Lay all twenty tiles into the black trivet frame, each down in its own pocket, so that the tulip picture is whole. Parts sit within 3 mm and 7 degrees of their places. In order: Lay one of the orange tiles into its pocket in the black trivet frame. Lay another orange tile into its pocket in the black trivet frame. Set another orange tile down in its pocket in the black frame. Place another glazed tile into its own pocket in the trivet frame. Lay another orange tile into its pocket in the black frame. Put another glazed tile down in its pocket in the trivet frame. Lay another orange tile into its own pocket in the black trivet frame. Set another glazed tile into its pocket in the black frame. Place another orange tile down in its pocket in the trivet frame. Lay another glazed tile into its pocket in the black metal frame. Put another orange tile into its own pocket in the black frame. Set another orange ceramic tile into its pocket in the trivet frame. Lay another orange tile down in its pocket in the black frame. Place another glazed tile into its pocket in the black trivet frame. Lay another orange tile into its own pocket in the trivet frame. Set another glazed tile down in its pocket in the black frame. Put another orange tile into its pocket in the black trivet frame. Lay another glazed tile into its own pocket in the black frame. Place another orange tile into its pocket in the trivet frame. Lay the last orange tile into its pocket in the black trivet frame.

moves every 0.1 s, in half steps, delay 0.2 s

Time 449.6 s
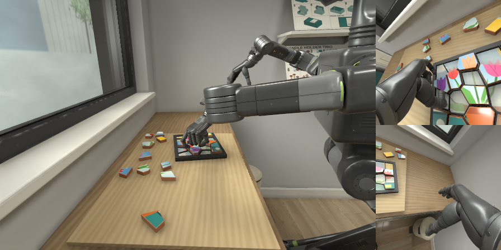C517 R566533517500600500420501560096t515488623i521606624m504606625r487607622l472604602e655502537 L504583440500600501590500544031t517484608i516421609m506456566r490458558l478459553e520524372

L439494402500508500500i500501499m500500506r500500504e487482399
L439498400500510502500r500500502l500500502e495488396
L441506402500510502500r500500502e501490402
L443514406500510500500l501500502
L448520418500508500500
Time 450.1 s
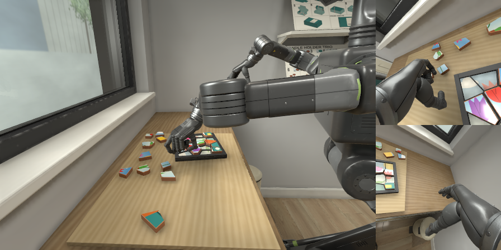C517 R566533516500600500420500560096t515488623i521606624m504606625r487607622l472604602e655502537 L489581417500600500593500536031t516485607i516422608m506456574r490459564l478460558e517519348

L457522433500506500500r500501501
L472522452500504500500
L482516467
L491508483500502502500
hold
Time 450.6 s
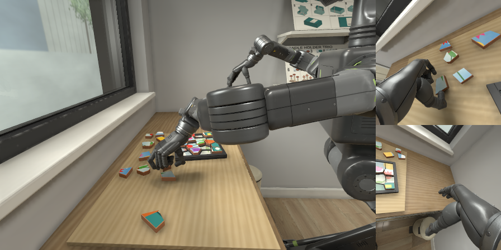C517 R566533516500600500420501560096t515488623i521606624m504606625r487607622l472604602e655503537 L479587402500600500595500532031t516485607i516422608m506456574r490460566l479460559e519521334

Ll500501501
hold
L502498500t501498499i500502500
L502508502t500497500l501500499
L504518502500498498500t500498499l501500500
L504522502
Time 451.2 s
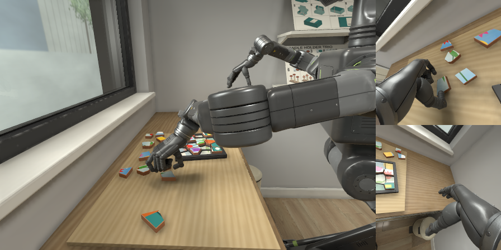C517 R566533516500600500420501560096t515488623i521606624m504606625r487607622l472604602e655503537 L479588401499600500595500531029t516484607i516423608m506456574r490460566l479461560e519521333

L502518500e500504504
Le500498502
hold
hold
hold
